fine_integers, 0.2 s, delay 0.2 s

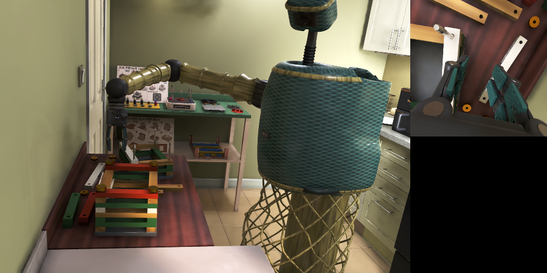R 736 -254 136, 2 18 -98, 99 -12 0, 46. Base. Camera 991 1165 626, -40 -87 -29, -92 39 9
73588,-25355,13554,-22519,-20044,-1991,4555,0,0,0

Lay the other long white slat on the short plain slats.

80833,-23896,12190,-24333,-17984,-2199,4555,-5,0,-5
